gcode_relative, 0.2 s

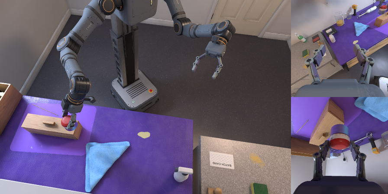R 447 -677 204, -2 -53 -85, 99 -10 4, 61. L 682 -67 357, 36 -83 -42, -93 -30 -21, 84. Camera 924 -610 1011, -39 33 -86, 60 80 3

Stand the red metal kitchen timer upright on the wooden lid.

T1 G91 G1 X-19.6 Y-13.0 Z-14.3 A-0.2 B1.4 C-3.7 S51.1
T2 G91 G1 X0.0 Y0.1 Z0.0
